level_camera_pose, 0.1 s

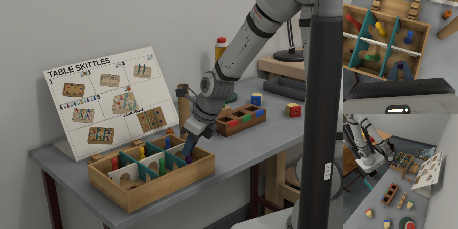R 16 566 1122, -36 91 22, 51 0 86, 13. Camera 641, -2 38 93, 100 5 0
R504641531464591522551500586013

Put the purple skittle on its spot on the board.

R504642531464591522551500586030
